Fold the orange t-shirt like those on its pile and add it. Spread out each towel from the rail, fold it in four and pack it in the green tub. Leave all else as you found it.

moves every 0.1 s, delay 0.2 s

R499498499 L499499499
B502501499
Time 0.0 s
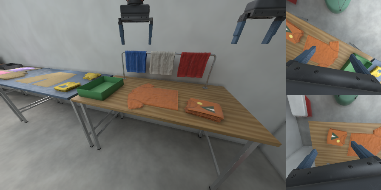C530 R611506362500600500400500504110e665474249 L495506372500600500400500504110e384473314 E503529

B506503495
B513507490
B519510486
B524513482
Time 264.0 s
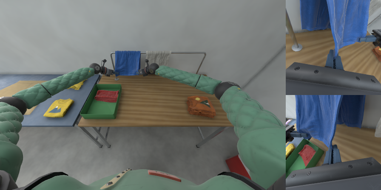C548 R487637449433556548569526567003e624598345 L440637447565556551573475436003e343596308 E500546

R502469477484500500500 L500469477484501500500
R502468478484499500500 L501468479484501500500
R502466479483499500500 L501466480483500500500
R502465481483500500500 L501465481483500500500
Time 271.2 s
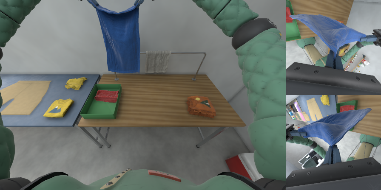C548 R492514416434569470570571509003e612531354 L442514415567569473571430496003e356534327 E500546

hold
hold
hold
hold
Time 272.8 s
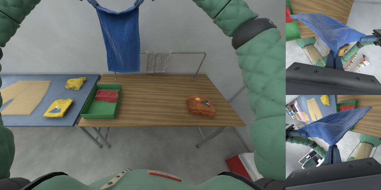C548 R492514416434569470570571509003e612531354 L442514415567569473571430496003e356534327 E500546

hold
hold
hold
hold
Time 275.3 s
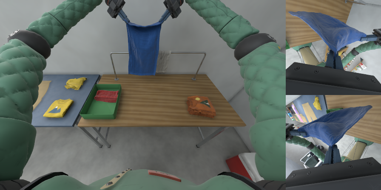C548 R530536441434567466570571504003e621542352 L479536439567568469571430499003e385539348 E500546

R518515517 L518516517500500500500
R517516517500500500500 L518516516
R516516516499500500500 L516515515
R514515514 L514515514
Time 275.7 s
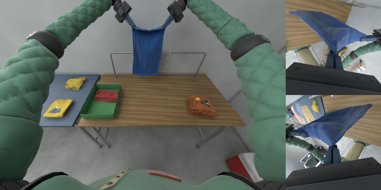C548 R538544449434567465571571503003e618544353 L487544448567567468571430500003e396541353 E500546

R511515512 L512514513499500500500
R510515510 L510514511
R508514509 L508515508
R506514507499500500500 L505515506500499500500
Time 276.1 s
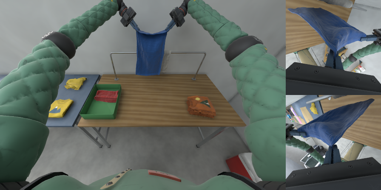C548 R544551456434566464570571502003e614545355 L493551455567567467571430501003e407543356 E500546

R504514505 L503514505
R503514504 L503514505
R503514503 L503514504
R503514503 L503514503500500500500
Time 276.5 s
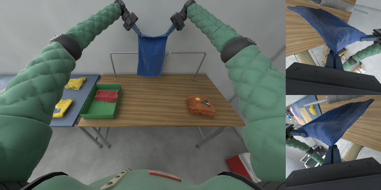C548 R548558460434566464570571502003e610547356 L496558459567567468571430502003e413545358 E500546

R502514502 L502513502
R501514501 L502513501
R501512500 L500512501
R499509499 L499510500
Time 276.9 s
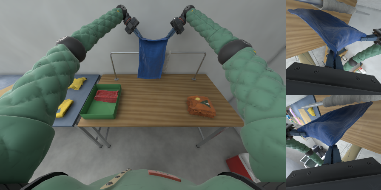C548 R549565462434566464570571502003e608549357 L497565461567567467571430501003e417548359 E500546

R499507498 L499507498
R498504498 L499504498
R499501497 L498501498
hold
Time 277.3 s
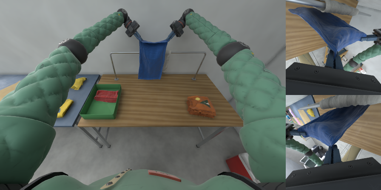C548 R550570463434566464570571502003e608552357 L498569462567567467571430501003e418550359 E500546

R499499497
hold
hold
hold
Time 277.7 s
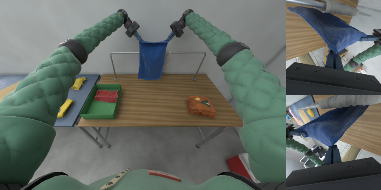C548 R550570463434566464570571502003e608552357 L498570462567567467571430501003e418551359 E500546

hold
R498503494 L499503494
R498508491 L499508491
R499514487 L499514487
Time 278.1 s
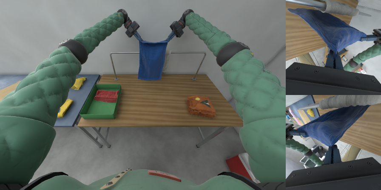C548 R550570463434566464570571502003e608552357 L498570462567567467571430501003e418551359 E500546

R500516485 L499517484e499513500
R500519482 L498519482
R499518481 L499518482
R499520480 L499521480
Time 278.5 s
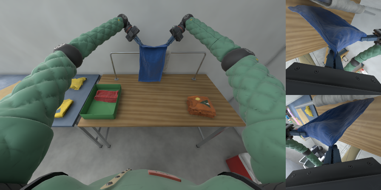C548 R550577458434566464571571502003e616557354 L498577456567567468571430501003e410555358 E500546

R499521480 L498521479
R499521479e507513495 L499521479
R499522477e509514493 L499523477
R499522475 L499523475
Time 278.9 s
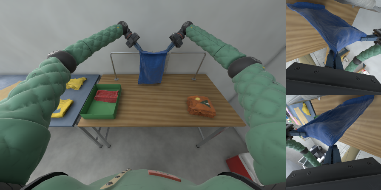C548 R550587450434566464570571502003e626565349 L498587448567567468571430501003e400562355 E500546

R499525474 L498524474
R500525473 L498525473
R500525472 L499525472
R500525471 L499526471
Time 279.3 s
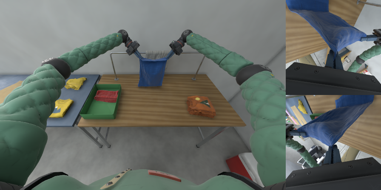C548 R550598439434566464570571502003e637571343 L498598438567567468571430501003e390569351 E500546

R499525471 L498525471
R499526471 L498526471
R499525471 L498526471
R500526470 L499526470
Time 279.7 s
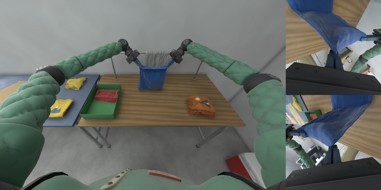C548 R551610427434566464570571502003e646578335 L498610426567567468571430501003e381576346 E500546

R500525471 L499526471
R500526471 L499526471e493515492
R499525472 L498525472e493514492
R499525472 L499525472e494515492
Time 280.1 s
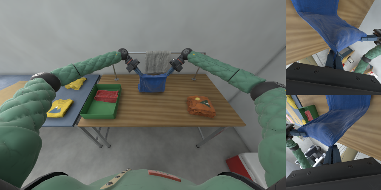C548 R551622415434566464570571502003e654584327 L499622414567567468571430501003e374583340 E500546

R500524473 L499525473
R499525473 L499525473
R499525473 L499524474
R499526473 L498526473
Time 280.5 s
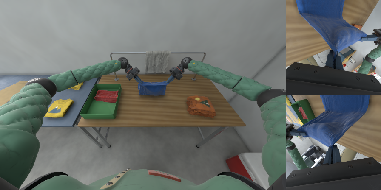C548 R551634403434566464570571502003e660589320 L499634402567567468571430501003e368588335 E500546

R500525474 L499525473
R500525473 L499525473
R499525473 L499525473
R499524474e503508492 L499524474
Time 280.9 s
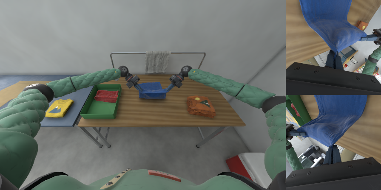C548 R552646392434566464570571502003e665594313 L499646391567567468571430501003e364594330 E500546

R499523474 L499524474
R500522475 L499523475
R500520477 L499521477
R499520477 L499520476
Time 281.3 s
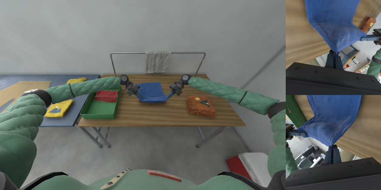C548 R552657381434566464570571502003e669596307 L499657380567567468571430501003e360599326 E500546

R499518477 L499518477
R500517478 L499516478
R500515478 L499516478
R499515478 L499515479e499507496
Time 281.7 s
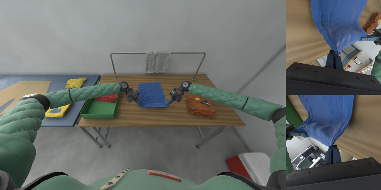C548 R552666371434566464570571502003e672599302 L500666370567567468571430501003e358604322 E500546

R499513480 L499514479e499506496
R499511482 L499511482
R500510484 L500510483
R500509485 L500509486
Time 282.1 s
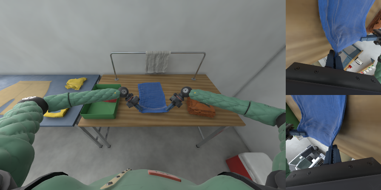C548 R552673363434566464570571502003e674601297 L500673361567567468571430502003e356606319 E500546

R499508487 L499508488
R499506489 L499507488
R499505489 L499505488
R499503489 L499503489
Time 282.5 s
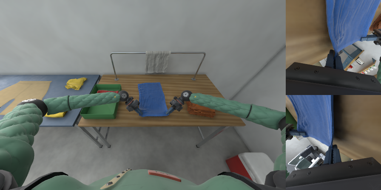C548 R552678357434566464570571502003e675602294 L500677356567567468571430501003e355608316 E500546

R499502489 L499502490
R500502490 L499502491
R500501492 L499501492
R500500494 L499500493
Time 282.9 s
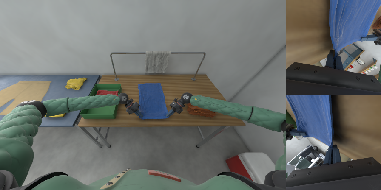C548 R552680353434566464570571502003e676602292 L500679352567567468571430501003e354609315 E500546

R499499496 L499499495
R499498497
hold
hold
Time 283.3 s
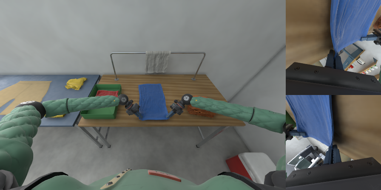C548 R552680351434566464570571502003e677602291 L500680350567567468571430501003e353610314 E500546

hold
hold
L499499499
R498499500 L498500499
R497499501 L497501500
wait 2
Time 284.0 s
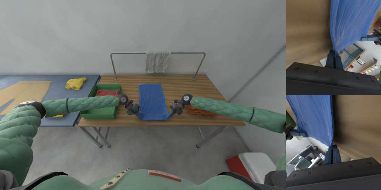C548 R552680351434566464570571502003e677602291 L500680350567567468571430501003e353610314 E500546

hold
R499498499500500500523 L499498499500500500523
hold
hold
hold
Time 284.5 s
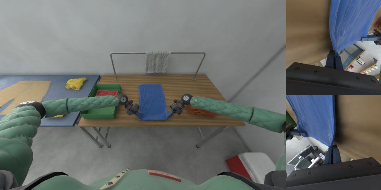C548 R552680351434566464570571502003e677602291 L499680350567567468571430501013e353610314 E500546

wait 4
R500499499 L498499499
R503499499 L496499499
R507498499 L492498499
R510497500 L488497500
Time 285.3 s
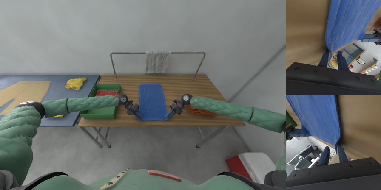C548 R552680351434566464570571502026e677602291 L499680350567567467571430502026e353610314 E500546

R513495502 L485496501
R516493503e503493499 L482494502
R517491503 L482491503
R516488504 L483487505
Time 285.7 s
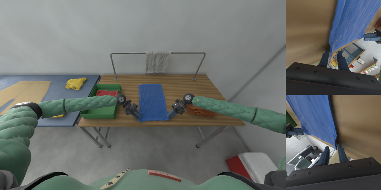C548 R557679352434566464570571502026e679601289 L495679350567567468571430501026e350609311 E500546

R511488504 L486487505
R505492503 L493492502
hold
hold
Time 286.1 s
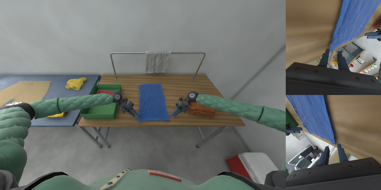C548 R563675354434566464570571502026e681597287 L488675352567567468571430502026e346605308 E500546

hold
R498491507504494498518 L500491508504506501518
R497483517508488497500 L500483518508512503500
R496479528510486496500 L500480528509514504500
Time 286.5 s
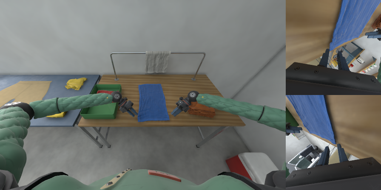C548 R564675355434566464570571502026e681597287 L487675352567567467571430502026e345605308 E500546

R495479535510486496500 L501480534509514504500e522485531
R494480538509486496500 L501481538509514504500
R493482540509485496500 L501482540509515504500
R493487539509486496500e474497540 L501487539509515504500
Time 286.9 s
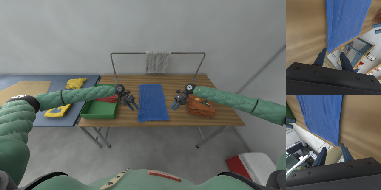C548 R563667366445574461571566525044e676596297 L488668364557574464573435479044e352599318 E500546

R494493536510486496500e474498537 L501492537510514504500
R495496535510486496500 L502496536510514504500
R494497535510486496500 L502498535509515504500
R494498535510486496500 L503498536509514504500
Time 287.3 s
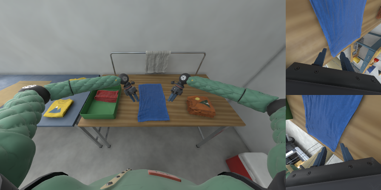C548 R560662383458582461566557548044e667594311 L488662381544582464569443455044e362594329 E500546

R494498535509486496500 L503498536510514503500
R494498535509485496500 L504498537510515503500
R494498535510486496500 L503499535509514504500
R495498534510486496500 L504498535510513504500
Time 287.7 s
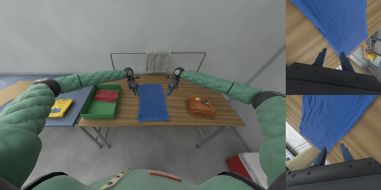C548 R557662399470589465556546569044e656593323 L489662397531589467559455433044e373590338 E500546

R495497535510486496500 L504498535510514504500e534490519
R495498535510486496500 L503499535510515504500
R495498534510486496500 L503498534510514504500
R495499533510486496500 L502499532510514504500
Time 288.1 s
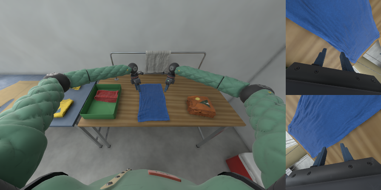C548 R555662414482595473541532585044e646591332 L491662413519595474545468417044e385586346 E500546

R495498533509486496500 L502498531509514504500
R496499533508489497500 L502500530508511503500
R497502532506491498500 L501502529506508502500
R497506532506492498500 L500506528505508502500
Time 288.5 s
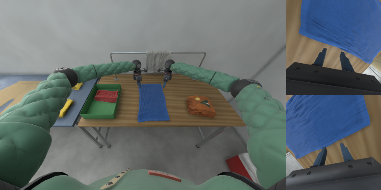C548 R553662429492598484522518596044e637589339 L492662428509598484527482405044e396582351 E500546

R497508531506493498500 L501509527506508502500
R497511531506493498500 L501512526506507502500
R497513530505493498500 L501512525505507502500
R497513527505493498500 L500512522505507502500
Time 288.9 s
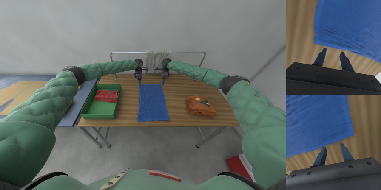C548 R552665444496600491510509599044e627588345 L493665441504600491515491402044e405581354 E500546

R498511522505494498500 L500511518505506501500
R498508516504496498500 L500508513504504501500
R499505511502497499500 L499505508502503501500
R498501505 L499502503
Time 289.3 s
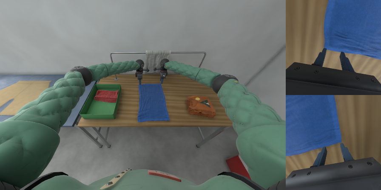C548 R551671456499600498500502600044e617590349 L493671451501600498505498400044e414583356 E500546

hold
L500498499501500500500
hold
hold
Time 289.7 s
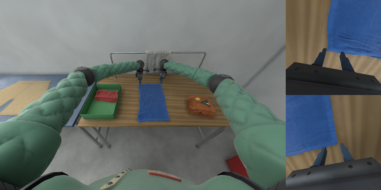C548 R551673459500600499497501600044e613590351 L493673454499600499503499400044e416584356 E500546

R499501498 L499501498
R499505497 L499505498
R499508496 L499508498
R499509496 L499510498
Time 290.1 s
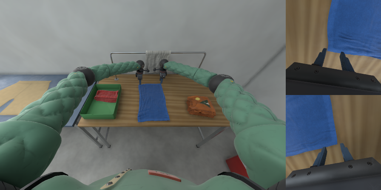C548 R551673459500600500497500600044e613591351 L493673454499600500503500400044e416584356 E500546

R499510495 L499510499
R499510495 L499510499
R499509495 L499509498
R499508496 L499507498
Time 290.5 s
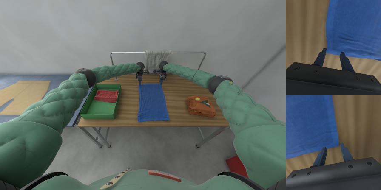C548 R551678458500600499497501600044e613593350 L493678453499600500502500400044e418587356 E500546

R499505497 L499505498
R499503497 L499503498
L499501499
L499499499
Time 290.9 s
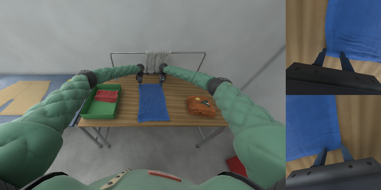C548 R551683457500600499497501600044e613595349 L493682453499600500502500400044e419589356 E500546

hold
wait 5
L499497498
hold
hold
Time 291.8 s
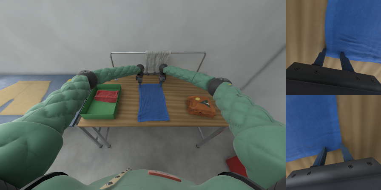C548 R551683456500600499497501600044e613595349 L493683453499600500503500400044e419589356 E500546

L499499499
R499499499 L499500499
R499501499 L499501499
R499503499 L499502499
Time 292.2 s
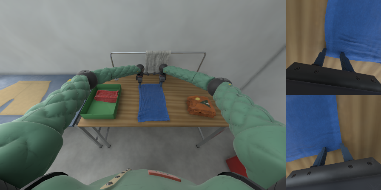C548 R551683456500600500497500600044e613595349 L493683453499600500503500400044e419589356 E500546

R499503499 L499503499
R499503499 L499503498
R499503498 L499503498
R499504498
